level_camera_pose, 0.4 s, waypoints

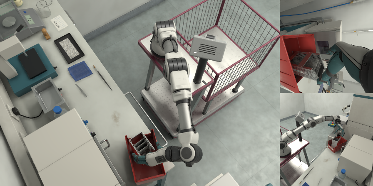R -21 1187 294, -42 69 60, -81 1 -58, 96, tips 15 -12 123, 21 102 125, 4 106 125, -13 107 121. Camera 1406, -4 89 44, 100 5 0
R495797323458569560419501442096t500500500i500500500m500500500r500500500

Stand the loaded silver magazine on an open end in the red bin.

R494789324461573556419501442096i500504498
